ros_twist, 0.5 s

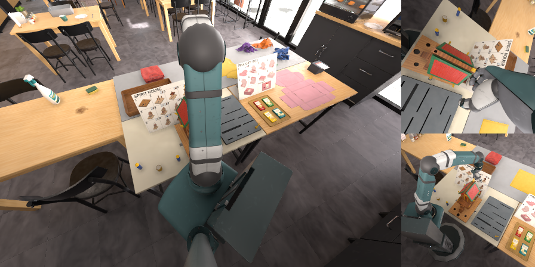R 395 -381 373, -35 -50 -79, 61 52 -60, 27, tips 15 31 125, 23 74 99, 5 73 106. Base. Head -51 58. Camera -17 120 864, 34 -41 -85, -77 -63 0

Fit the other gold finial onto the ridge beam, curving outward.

twist: {linear: {x: -0.186, y: -0.111, z: -0.100}, angular: {x: 0.01, y: -0.02, z: -0.66}}
gripper: {position: 0.027}
thumb: {thumb_x: 0.000, thumb_y: 0.000, thumb_z: 0.000}
index: {index_x: 0.000, index_y: 0.000, index_z: 0.000}
middle: {middle_x: 0.000, middle_y: 0.000, middle_z: 0.000}
cmd_vel: {linear: {x: 0.000, y: 0.000}, angular: {z: 0.000}}
head: {pan: 0.00, tilt: 0.00}
